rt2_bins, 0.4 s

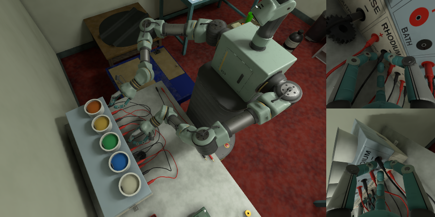R 641 -258 935, 88 3 -48, -48 -3 -88, 19, tips 0 -17 147, 15 9 146, -15 9 146. L 641 -52 845, 87 0 -49, 49 0 87, 19, tips 0 17 147, 15 -9 146, -15 -9 146. Base. Camera 678 295 1788, -26 -40 -88, -86 51 2

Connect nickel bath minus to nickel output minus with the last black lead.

0 127 127 129 128 128 128 218 128 128 128 127 127 128 130 127 128 127 128 129 128 128 128 218 128 128 128 128 129 128 129 129 128 127 128 128
